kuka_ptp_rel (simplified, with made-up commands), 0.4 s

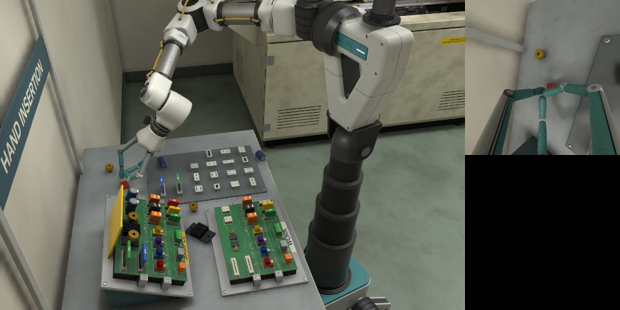R joints 81 56 -102 107 -142 66 103, 615 -303 36, 59 -21 -78, -62 51 -60, 0, tips 0 0 199, 7 4 176, -6 4 176. Torso joints 429. Base. Camera 758 748 892, -35 -71 -61, -89 45 -1

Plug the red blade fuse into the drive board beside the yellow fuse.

GRIP(4.5)
SET_thumb({thumb_x 0.0, thumb_y -13.6, thumb_z 0.1})
SET_index({index_x -2.0, index_y -0.9, index_z 7.3})
SET_middle({middle_x 1.9, middle_y -0.4, middle_z 7.2})
